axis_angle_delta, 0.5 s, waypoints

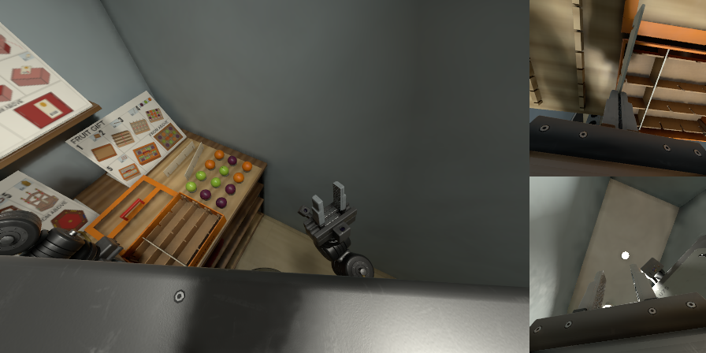R 286 -109 482, 18 30 94, -56 82 -15, 40. L 175 473 149, -3 -7 -100, 87 -50 0, 2. Base. Camera 121 4 784, 56 3 -83, 5 -100 0

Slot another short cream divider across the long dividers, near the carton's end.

right position: 0.0 0.0 0.0
left position: 0.3 -4.4 -0.4; rotation: 0.01 0.07 1.00 4.8; gripper: 0.0
